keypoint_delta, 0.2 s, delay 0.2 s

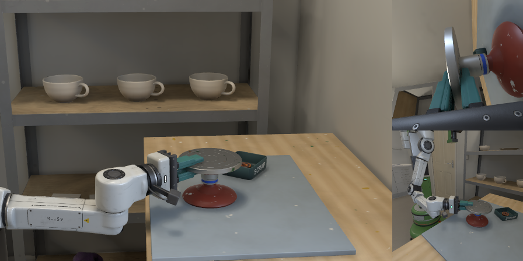R 2 499 1303, 77 -1 64, 0 100 0, 16. Camera 605, 0 30 95, 100 -1 0

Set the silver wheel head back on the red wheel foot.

R500500500500486500500519500
